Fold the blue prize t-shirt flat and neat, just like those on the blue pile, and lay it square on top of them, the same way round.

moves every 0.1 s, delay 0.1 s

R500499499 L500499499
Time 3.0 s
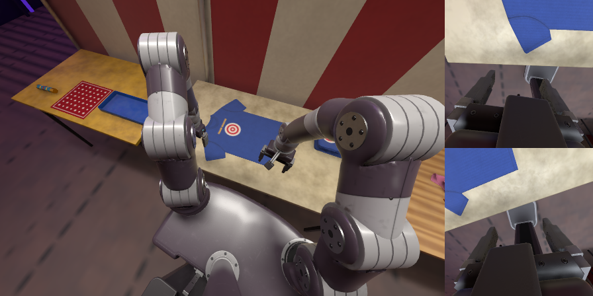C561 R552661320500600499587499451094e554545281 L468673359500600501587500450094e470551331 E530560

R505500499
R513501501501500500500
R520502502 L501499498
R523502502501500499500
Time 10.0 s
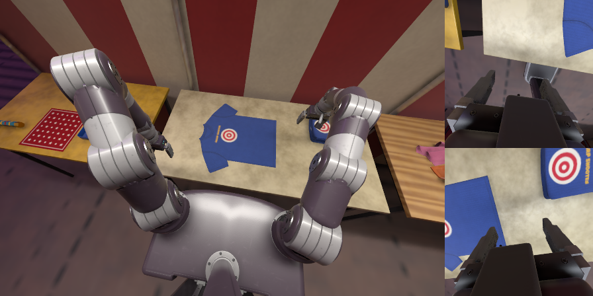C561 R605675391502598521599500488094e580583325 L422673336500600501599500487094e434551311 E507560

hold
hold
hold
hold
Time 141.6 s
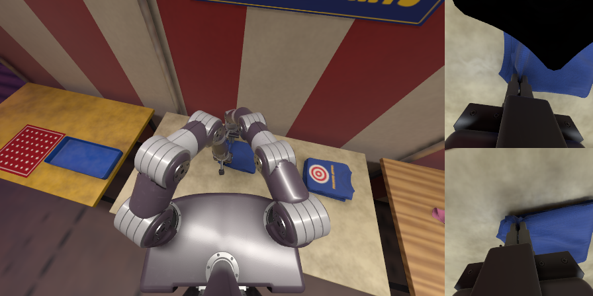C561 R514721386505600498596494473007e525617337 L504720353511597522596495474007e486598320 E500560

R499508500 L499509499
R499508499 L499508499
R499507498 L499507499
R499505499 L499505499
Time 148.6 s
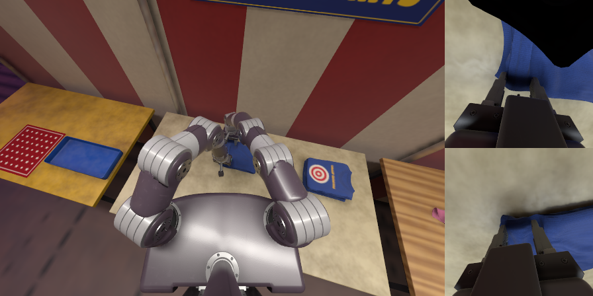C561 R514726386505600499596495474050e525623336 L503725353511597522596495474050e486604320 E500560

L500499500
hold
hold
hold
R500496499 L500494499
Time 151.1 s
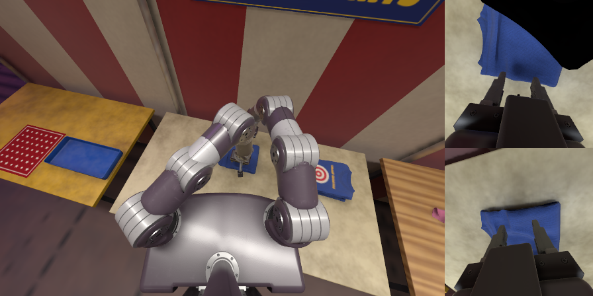C561 R532709381492600502596509474054e540597337 L522708347499597525596508474053e506586316 E500560

hold
hold
L501499500
L507500500501501497500
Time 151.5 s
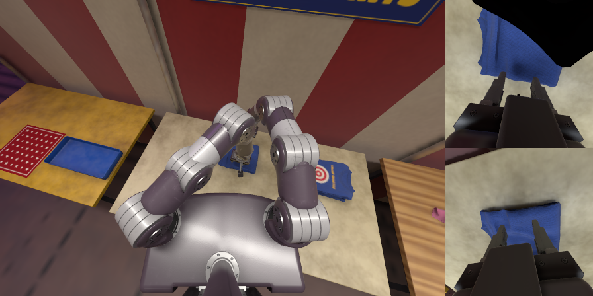C561 R532709381492600502596509474054e540597337 L522708347498597525596508474053e506586316 E500560

L515500501501501494500
L523501500500502492500
L530501499500502490500
L536501496498503489500
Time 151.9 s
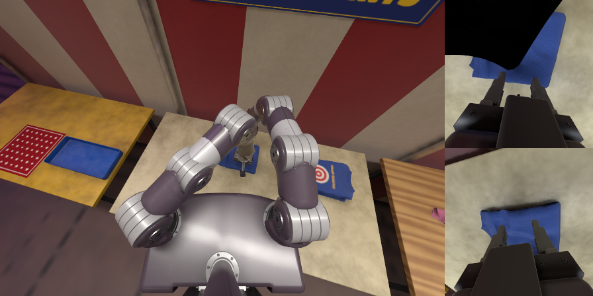C561 R532709381492600502596509474054e540597337 L528708348505596526596502472053e507588316 E500560

L538501491496504488500
L538502486494504489500
L535503481493504491500
L529504477492505494500
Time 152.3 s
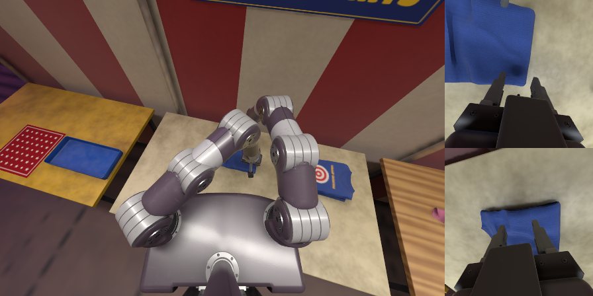C561 R532709381492600502596509474054e540597337 L541709346519596521594488469053e510591314 E500560

L520505475491504498500e508509495
L510506476491503503500
L501507480493502507500
L499499499500500500500
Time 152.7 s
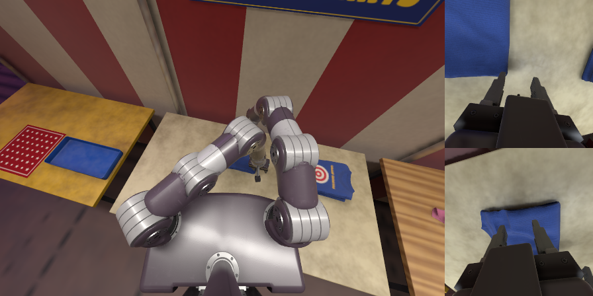C561 R532710381492600502596509474054e540597337 L552712336526596509591479466053e513594311 E500560

hold
hold
hold
hold
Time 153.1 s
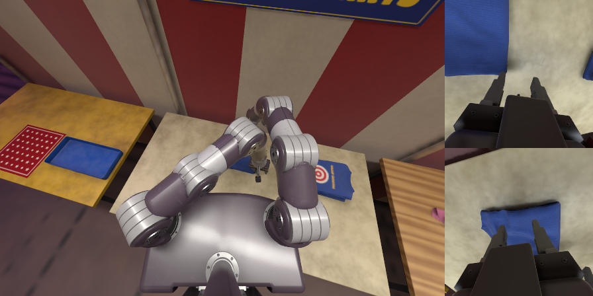C561 R532710381492600502596509474054e540597337 L552712335525597507592479465053e514594311 E500560

R500499499
R504501498 L496501500501499502500
R508503496 L494502502503499504500
R513505495500500501500 L492503502504498506500
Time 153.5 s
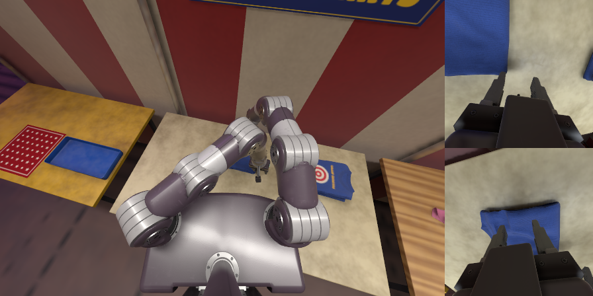C561 R533710381492600502596509474054e541597337 L552712335524597508592480466053e514595311 E500560

R515505495 L492503503504498507500
R517506494501500501500 L492503505505497508500
R518507493501500501497 L491503506506497508497
R518508494 L490504506506497508500
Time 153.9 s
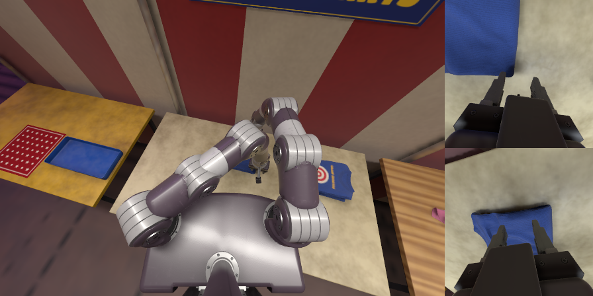C561 R539713379490599502596510474054e545598337 L549714337514598514594491468053e515596309 E500560

R518508494500500501500 L490504505506497508500
R517507494500500501500 L491503505506497508500
R516506494 L492502505505498508500
R514505495501500501500 L492502504505498507500
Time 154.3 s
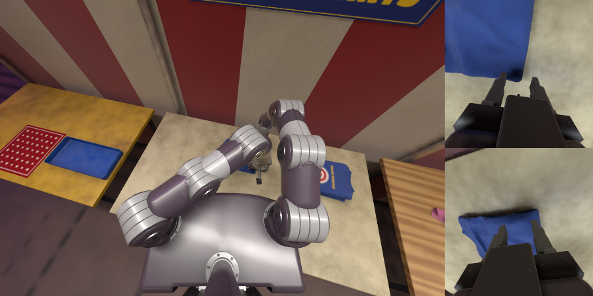C561 R547716377488599503596512474051e551601337 L546716340502598522596504471050e517599307 E500560

R511504496 L494502503504498505500
R506502498 L496501501
L498500500501500501500
L498499499
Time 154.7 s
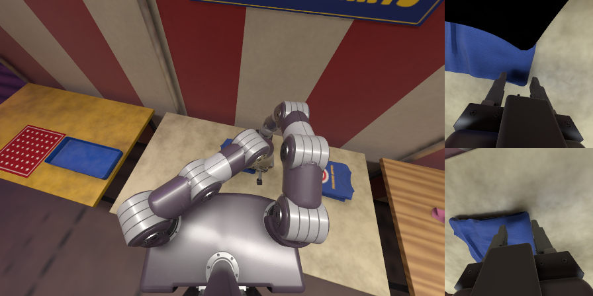C561 R551718376487599504596514474051e554602337 L543717341494596527596513474050e518601306 E500560

R499498499
hold
hold
hold
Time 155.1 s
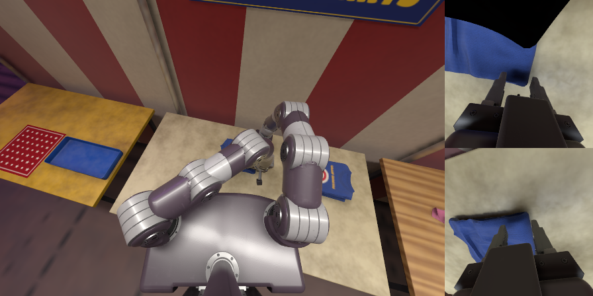C561 R552718376487599504596513474051e555602337 L543717341494596527596513474050e518601306 E500560

R499499499
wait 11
R499502499 L499502499
R499505499 L499505499
R499508499 L499508499
R498509499 L499509499500500499500
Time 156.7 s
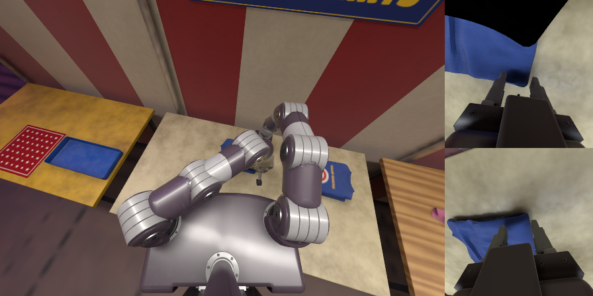C561 R551720376487599504596513474051e555603337 L543719341494596527596513474050e518603306 E500560

R498510499 L499509499
R498510500 L499509500
R499509499 L499508500
R499506499 L499506499
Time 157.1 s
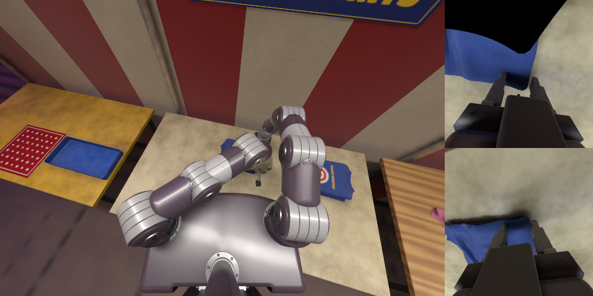C561 R551725376487599503596513474051e554608337 L543723341495596527596513474050e518606306 E500560

R499503499 L499503499
L499500499500500499500
hold
hold
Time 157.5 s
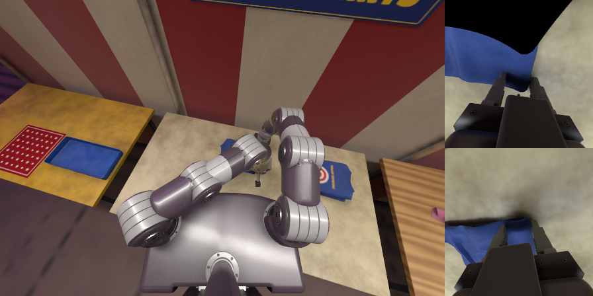C561 R551726376487599504596513474051e554610337 L543724341495596527596512474050e518608307 E500560

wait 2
R499500499 L499501499
R499501499
L499501499
hold
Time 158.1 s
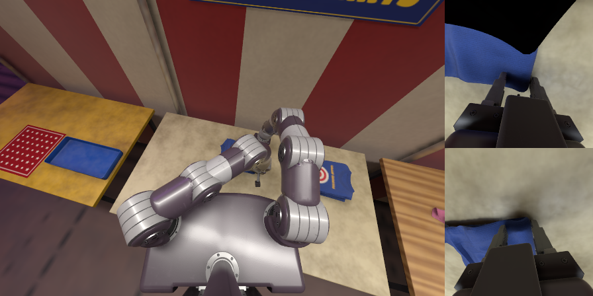C561 R551726376487599504596513474051e554610337 L543725341495596527596512474050e518609307 E500560

hold
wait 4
L498499500
hold
L499499499
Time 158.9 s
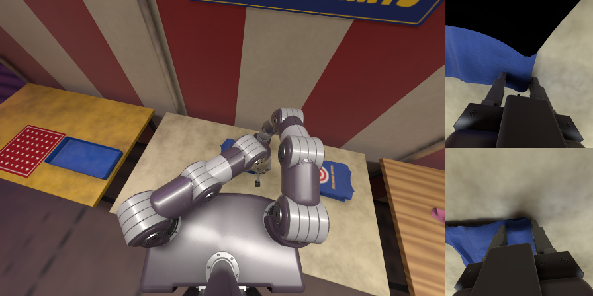C561 R551727376487599504596513474051e554610337 L543725341495596527596512474050e518609307 E500560

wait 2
R499500499 L499500499
R499501499 L499501499
R499501499 L499501499
hold
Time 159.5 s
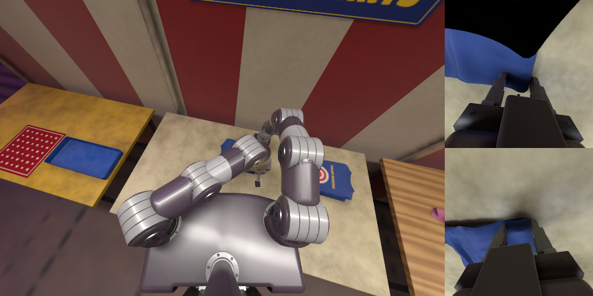C561 R551727376487599504596513474051e554610337 L543725341495596527596512474050e518609307 E500560

hold
R499501499 L499501499
L499502499
R499501499
hold
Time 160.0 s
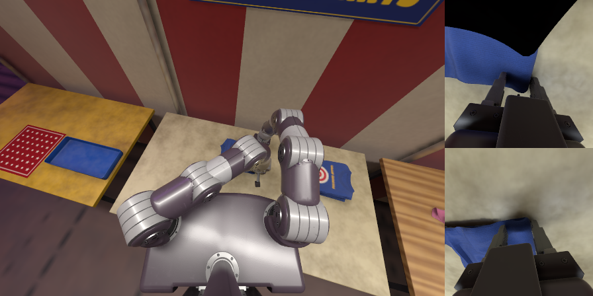C561 R551727376487599504596513474051e554611337 L543726341495596527596512474050e518610307 E500560

hold
R499502499 L499501500
L499502500
R499502499
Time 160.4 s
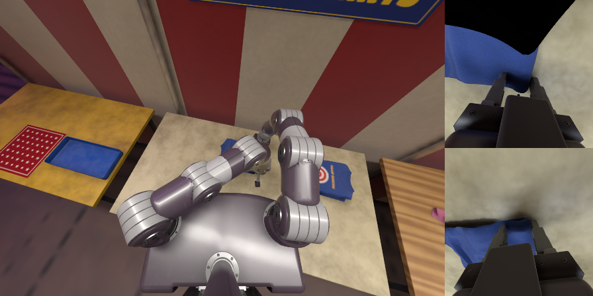C561 R551728376487599504596514474050e554611338 L543726342495596527596512474050e518610307 E500560

hold
hold
R499502499500500500493 L499502499500500500496
hold
hold
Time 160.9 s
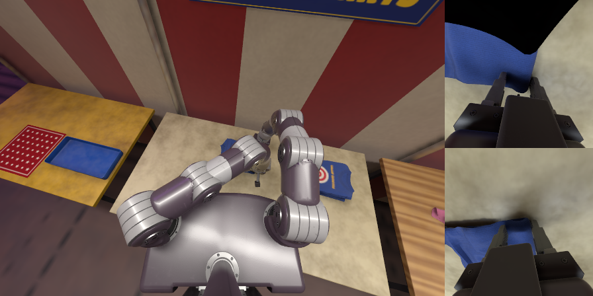C561 R551728377487599504596514474044e555612338 L543726342495596526596512474050e518610308 E500560

hold
hold
R500502498499500499500
R500502498499500499503 L499502500500500500497
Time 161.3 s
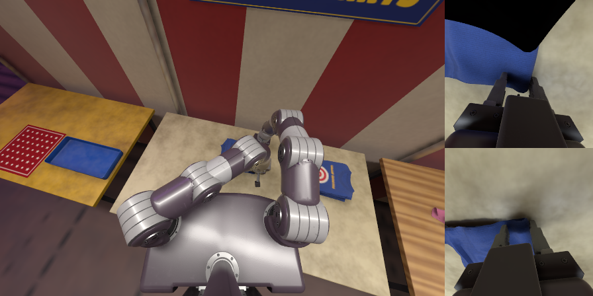C561 R551728377486599504596514474044e555612338 L544726342495596527596512474046e518610307 E500560

hold
hold
R499502498500500499493 L499502500500499500497
hold
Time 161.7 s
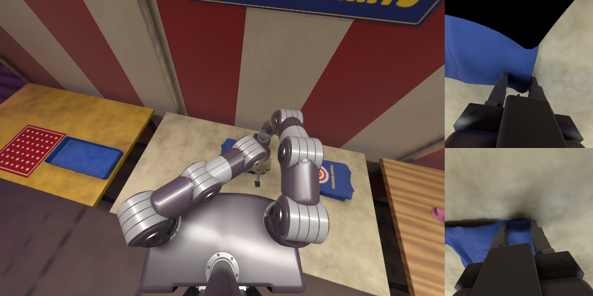C561 R551728377487599503596514474047e555612338 L543726342495596526596512474044e518610307 E500560

hold
hold
R500502498500500499496 L499502500500500500495
hold
